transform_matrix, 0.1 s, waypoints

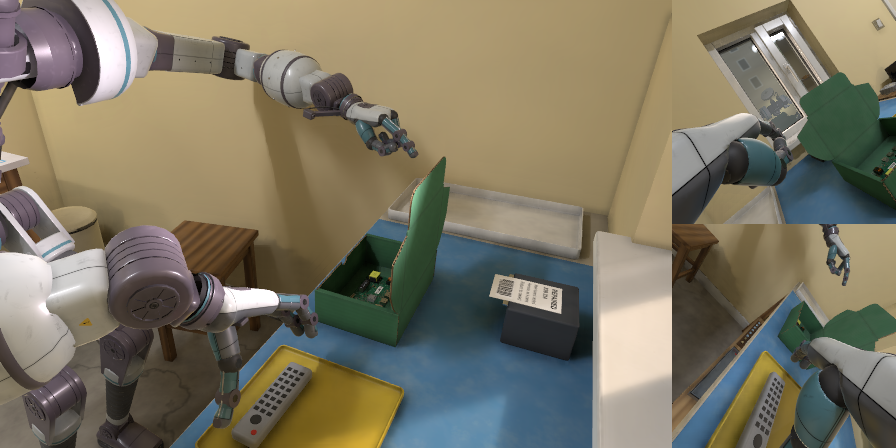R 725 -114 65, 34 -1 -94, 4 100 1, 119, tips 21 -36 139, 30 151 139, 6 151 141. L 694 455 189, 54 -18 -82, -78 27 -57, 0, tips 45 -96 117, 40 -136 150, 7 -50 80. Base. Camera 1018 -507 554, -39 80 -46, 90 44 1
right matrix: -0.939 0.038 0.343 0.725 0.038 0.999 -0.006 -0.114 -0.342 0.008 -0.939 0.065; gripper: 0.119; thumb: 0.021 -0.036 0.139; index: 0.030 0.151 0.139; middle: 0.006 0.151 0.141
left matrix: -0.324 -0.779 0.538 0.694 -0.946 0.271 -0.178 0.455 -0.007 -0.566 -0.824 0.189; gripper: 0.000; thumb: 0.045 -0.096 0.117; index: 0.040 -0.136 0.150; middle: 0.007 -0.050 0.080
base: 0.000 0.000 0.000

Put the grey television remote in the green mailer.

right matrix: -0.939 0.044 0.341 0.725 0.045 0.999 -0.007 -0.114 -0.341 0.008 -0.940 0.050; thumb: 0.021 -0.033 0.140; index: 0.030 0.148 0.140; middle: 0.006 0.149 0.141
